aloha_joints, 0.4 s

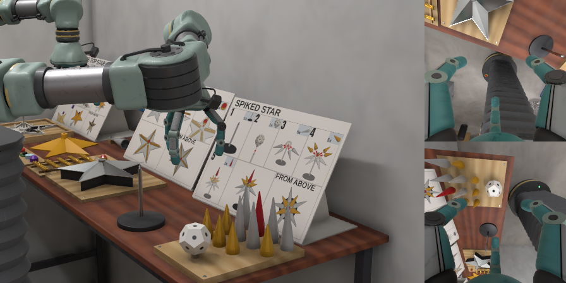R joints 100 62 -88 109 -124 122 42, 446 -340 232, 0 0 -100, -81 59 0, 104, tips 0 -63 147, 51 29 147, -51 29 147. L joints 106 34 -92 102 -114 115 -21, 483 148 266, 0 0 -100, 63 -78 0, 114, tips 0 67 148, 55 -32 147, -55 -32 147. Torso joints 381. Base. Camera -465 -1342 595, 68 69 -25, 72 -70 0
[1.848, 0.592, -1.600, 1.775, -1.989, 2.013, -0.368, 0.80, 0.000, 0.067, 0.148, 0.055, -0.032, 0.147, -0.055, -0.032, 0.147, 1.744, 1.078, -1.535, 1.908, -2.167, 2.133, 0.738, 0.73, 0.000, -0.063, 0.147, 0.051, 0.029, 0.147, -0.051, 0.029, 0.147, 0.381, 0.000, 0.000, 0.000]

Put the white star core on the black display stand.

[1.817, 0.611, -1.606, 1.776, -2.022, 1.999, -0.270, 0.79, 0.000, 0.065, 0.147, 0.056, -0.032, 0.147, -0.056, -0.032, 0.147, 1.683, 1.102, -1.640, 1.919, -2.140, 1.925, 0.021, 0.61, 0.000, -0.055, 0.147, 0.043, 0.025, 0.147, -0.043, 0.025, 0.147, 0.382, 0.000, 0.000, 0.000]
